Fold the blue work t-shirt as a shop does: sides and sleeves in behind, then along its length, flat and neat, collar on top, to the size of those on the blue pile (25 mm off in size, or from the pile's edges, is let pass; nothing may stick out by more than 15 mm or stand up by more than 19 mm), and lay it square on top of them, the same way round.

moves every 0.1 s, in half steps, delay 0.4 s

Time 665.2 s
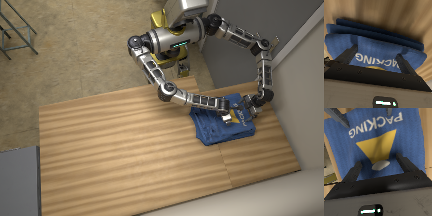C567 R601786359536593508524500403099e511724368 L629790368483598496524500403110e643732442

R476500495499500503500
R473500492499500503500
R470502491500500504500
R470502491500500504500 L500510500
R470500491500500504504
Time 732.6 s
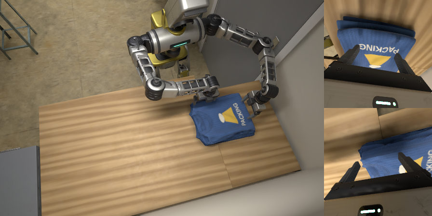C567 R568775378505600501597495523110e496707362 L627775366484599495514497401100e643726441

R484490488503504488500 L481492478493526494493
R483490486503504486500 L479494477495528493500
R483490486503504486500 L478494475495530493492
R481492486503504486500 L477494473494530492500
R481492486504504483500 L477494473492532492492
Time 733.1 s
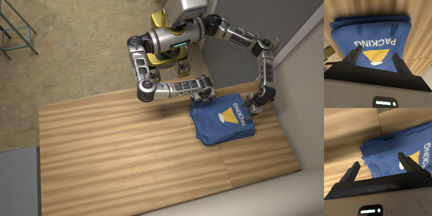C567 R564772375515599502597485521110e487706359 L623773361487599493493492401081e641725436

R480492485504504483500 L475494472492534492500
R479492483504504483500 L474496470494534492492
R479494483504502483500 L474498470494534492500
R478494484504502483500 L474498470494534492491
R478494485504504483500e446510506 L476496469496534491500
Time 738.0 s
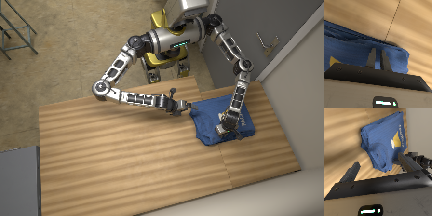C567 R543766359570571509571430502110e434722366 L593789329506598484406500466014e612730407

L500504500
L500508500
hold
L500508500500500500511
L497508499
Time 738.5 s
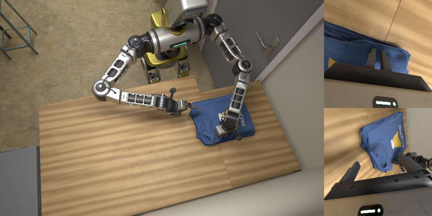C567 R543766359570571509571430502110e434722366 L593790329506598484406500466014e612730407

L492508497500502500514
L487510495
L485510496501500502511
L485510496
L482510495500500500512
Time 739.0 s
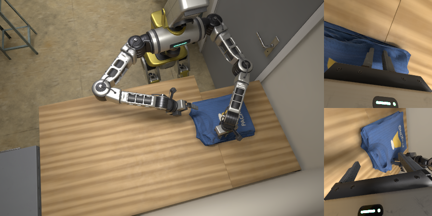C567 R543766359570571509571430502110e434722366 L593790329506598483406500466035e611730407

L481510495
L483510496502500499512
L483510496
L483510496501502502511
L483510496
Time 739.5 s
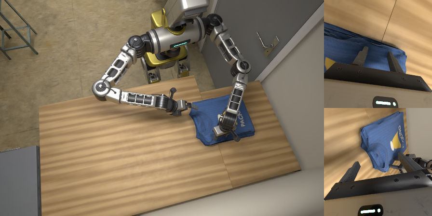C567 R543766359570571509571430502110e434722366 L590790328506598483406500466056e609730405

L486508497500500500511
L484508498
L486508497501500502511
L483510496
L488508497501500502510
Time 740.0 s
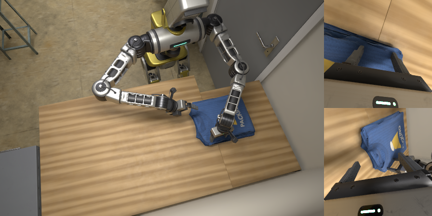C567 R543766359570571509571430502110e434722366 L587790326506598483406500467089e606730404

L485508496
L488510497
L488508497
hold
hold
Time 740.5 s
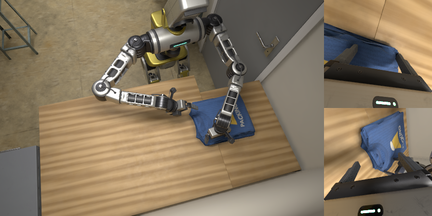C567 R543766359570571509571430502110e434722366 L584791325507598484406501467110e603731402

L493508499
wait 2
L497494499499500503500
L493484499500500504500
L493476499
L497470499
L502468499
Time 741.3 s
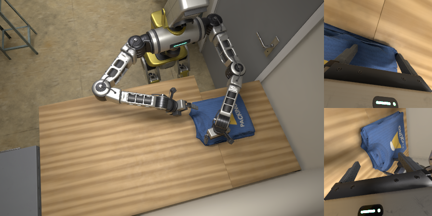C567 R543766359570571509571430502110e434722366 L583791325508598484406502467110e602731402

L502468499
L501474502
L503482501500500500482
L511488504498502501500
L519492509498502501466
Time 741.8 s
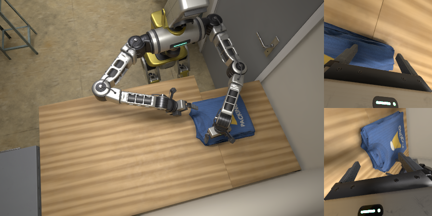C567 R543766359570571509571430502110e434722366 L582784325506599484406500467110e602727402

L528496514501502502500
L535498515501504502471
L538498518501504502500
L537500519501504502478
L533500516500504500500
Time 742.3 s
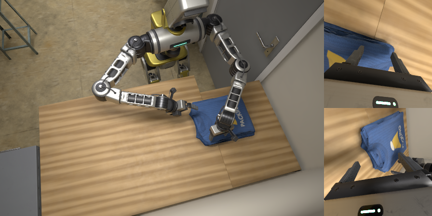C567 R543766359570571509571430502110e434722366 L585780326505598483405500467065e606725403

L528500514500504500500
L517500508
hold
hold
L502506499
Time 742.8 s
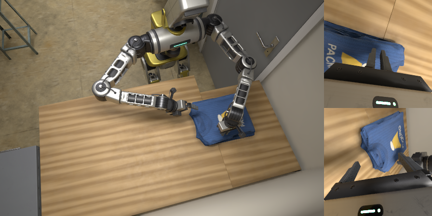C567 R543766359570571509571430502110e434722366 L594779331504599483404498471014e615725408

L501514497
L501520497
L501520497
L503522497499500498500
L502526495
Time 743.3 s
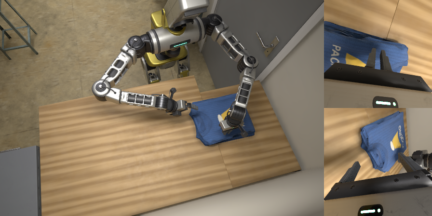C567 R543766359570571509571430502110e434722366 L596780332503599483404498472014e617726410

L502526495
L503522497
L503518497
L501516497
L501510497499500498500
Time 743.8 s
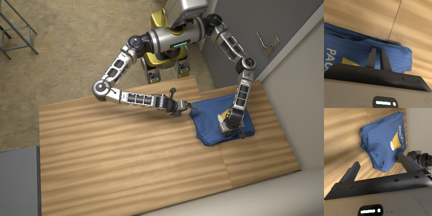C567 R543766359570571509571430502110e434722366 L597787330504598483404499472014e615729409

hold
hold
hold
L500504500
L500506500
